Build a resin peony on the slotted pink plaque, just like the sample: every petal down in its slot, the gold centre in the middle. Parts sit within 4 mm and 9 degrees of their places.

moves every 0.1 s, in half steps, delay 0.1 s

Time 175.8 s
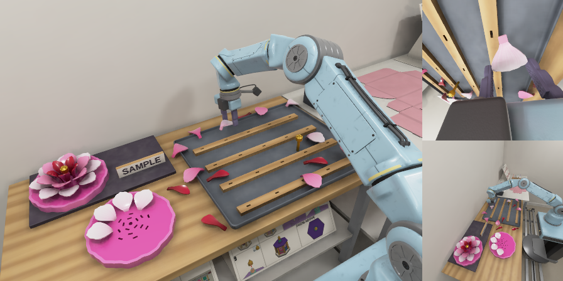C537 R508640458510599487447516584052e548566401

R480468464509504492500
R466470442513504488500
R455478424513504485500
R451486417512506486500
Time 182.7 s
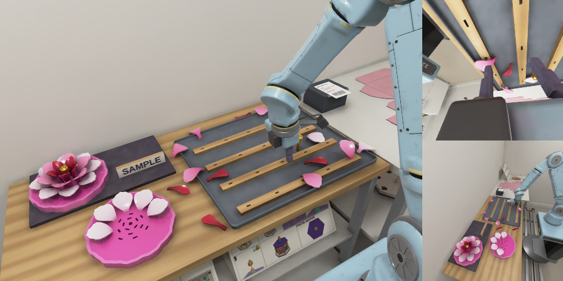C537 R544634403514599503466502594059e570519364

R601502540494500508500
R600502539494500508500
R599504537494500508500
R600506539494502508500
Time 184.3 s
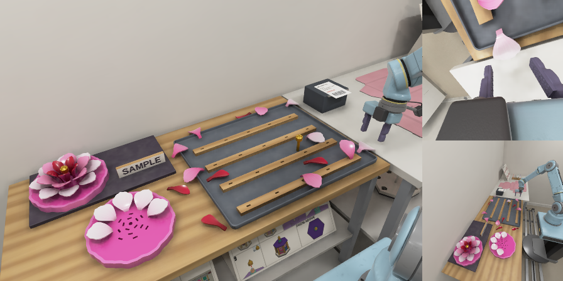C537 R615643428486598486467509594059e624540373

hold
hold
R494516497
R492532494499500501500
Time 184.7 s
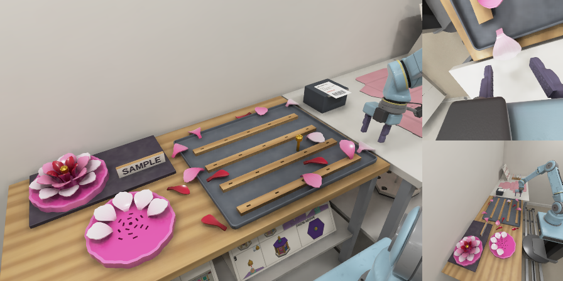C537 R615644428487598487467508594059e624541373

R493536493
R495530494
R496524496
R497518500
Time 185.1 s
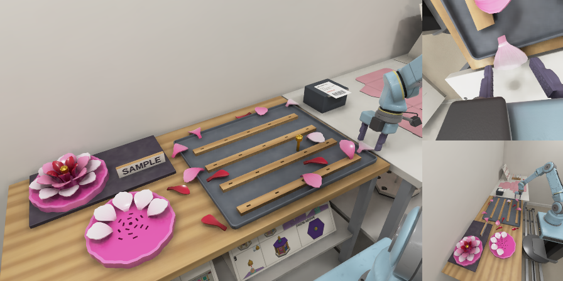C537 R613651427486598486467509594059e625544376

R499510501
R499504501
hold
R500500500499500499485
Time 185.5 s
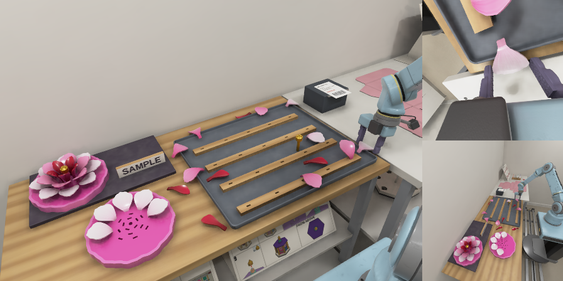C537 R613653427486598486467509594059e625545377

hold
R500500500
hold
R500498500
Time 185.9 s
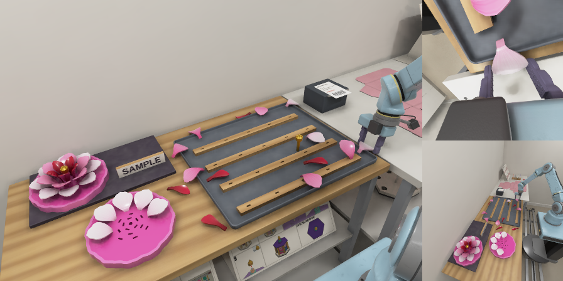C537 R613653427487598485467510594052e625545377

R500488500
R500474500
R500454500
R500444500
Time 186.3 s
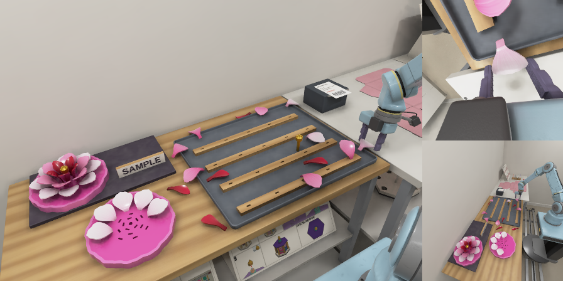C537 R613649427487598485467510594052e625544376

R500462500
hold
R500500500
hold
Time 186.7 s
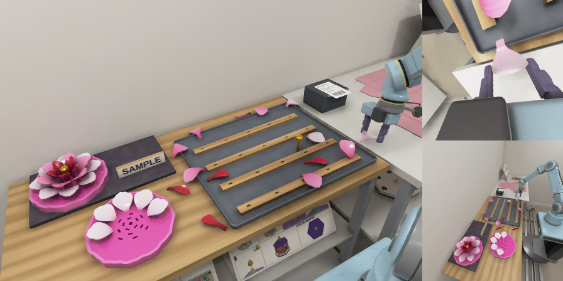C537 R613643427487598485467510594052e623539373

hold
hold
R494486497
R485470492499504496500
R464460484498512489500
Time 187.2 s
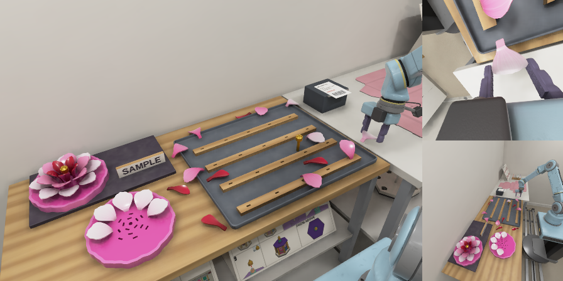C537 R613641427487598485467510594052e623538372

R445460475496518484500
R425464465497520481500e434452481
R413470461498520483500
R406478459498518486500
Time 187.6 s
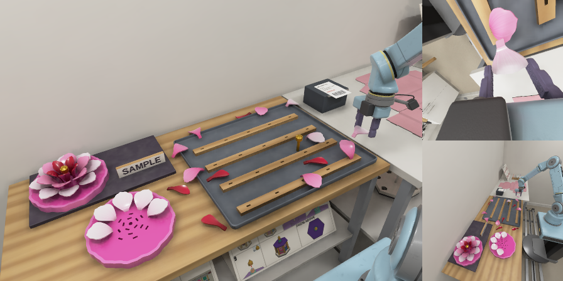C537 R601633421495599484480514597052e611529369

R402482454496516487500
R403488456498514489500
R400490456499512490500
R400492456499512490500
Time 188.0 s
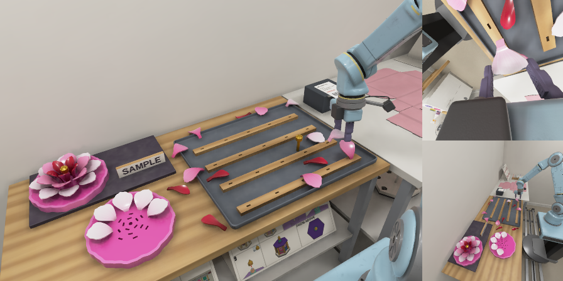C537 R580629412504598483494517598052e595521365

R399494454499512490500
R400498456499510490500
R400500456499510490500
R400500456500510492500
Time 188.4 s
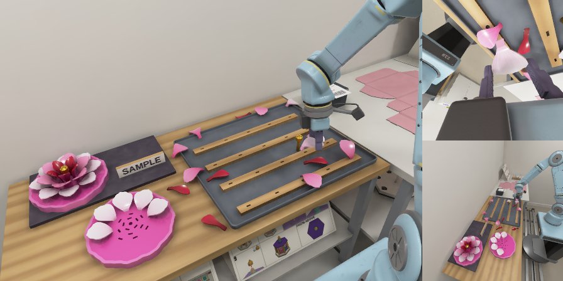C537 R555628401511598482505518598052e578518364

R399502454500510492500
R399502454500510492500
R400504456500510492500
R401506457500510492500e441516510
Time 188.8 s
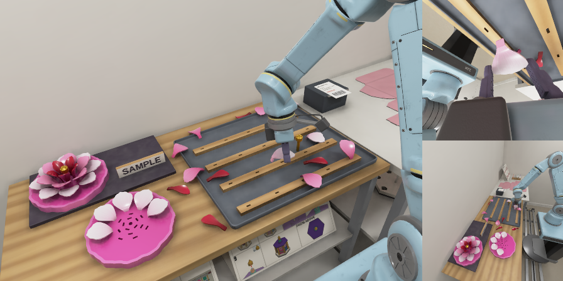C537 R536628392515597482513516598052e567518364

R400506456500510492500e437520511
R399508454500512492500e432522508
R399508454502512490500e427524507
R400508456502510490500
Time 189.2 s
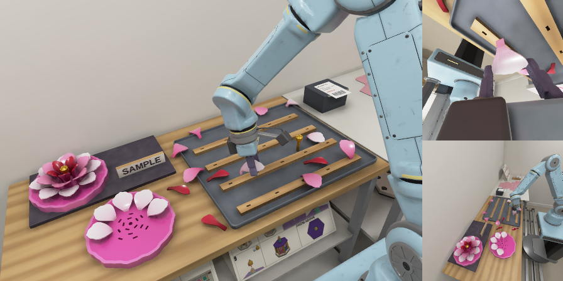C537 R514629383521596481522515596052e553522365

R402510454502510490500
R402512454502510490500
R401512457501512489500
R401514457501512489500
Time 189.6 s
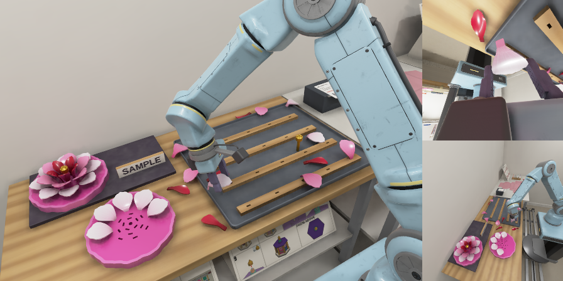C537 R489632372528594480532510594052e532531365

R402516454503514489500
R403518456503516486500
R407520457505516485500
R415524461506516483500
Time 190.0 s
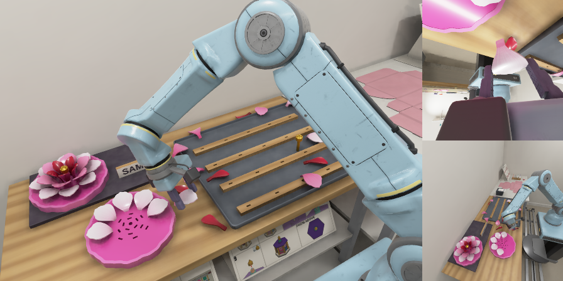C537 R471635364534592479542506591052e518540362

R429524467506516483500
R450526478503512489500
R468528486500506494500
R485522492
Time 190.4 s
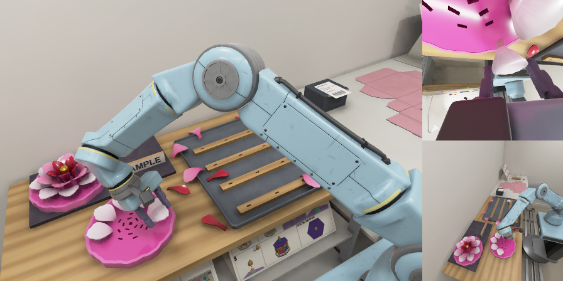C537 R455640357542588478551497586052e502552357

R494514497
hold
hold
R500500500
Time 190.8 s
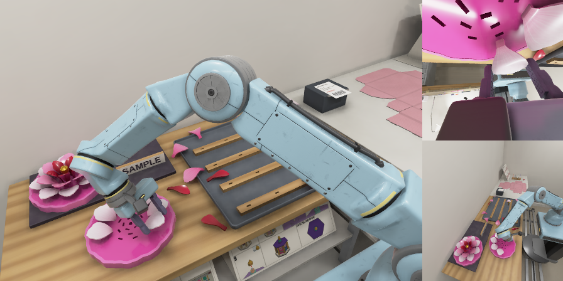C537 R453643356542588478552496585052e500556357

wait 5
R499504501504502499500
R497506503
R499508501
R500510500501500499500
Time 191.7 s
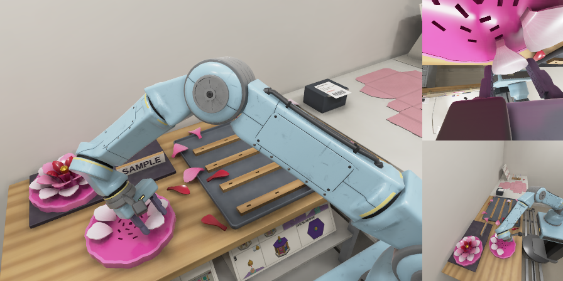C537 R452644356543588479553494585052e499557356

R500512500
R499512501500500500500
R499514501
R500514500
